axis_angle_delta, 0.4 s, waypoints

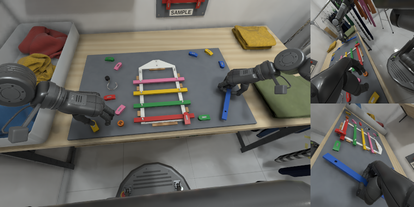R 423 -358 31, 0 0 -100, 43 90 0, 5, tips 18 32 106, 18 61 107, 6 44 71, -10 40 62, -21 39 57. L 300 154 105, 1 -1 -100, -7 100 -1, 31, tips 15 -24 125, 23 -70 125, 6 -70 125, -10 -40 66, -22 -39 60. Base. Head -5 54. Camera 101 -7 522, 52 -5 -85, -9 -100 1

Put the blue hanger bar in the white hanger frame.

right position: 4.7 7.6 2.6; rotation: 0.00 0.00 -1.00 17.8; gripper: 0.0; thumb: 0.0 0.5 -0.2; index: 0.1 -0.6 -0.3; middle: 0.0 0.0 -0.4; ring: 0.0 0.0 -0.4; little: 0.0 0.0 -0.3
left position: 0.0 0.8 0.0; rotation: 0.71 0.66 -0.25 0.4; thumb: 0.1 0.0 0.0; index: 0.0 0.0 0.0; middle: 0.0 0.0 0.0; ring: 0.0 0.0 0.0; little: 0.0 0.0 -0.1
base: 0.0 0.0 0.0
head: 0.0 -0.1
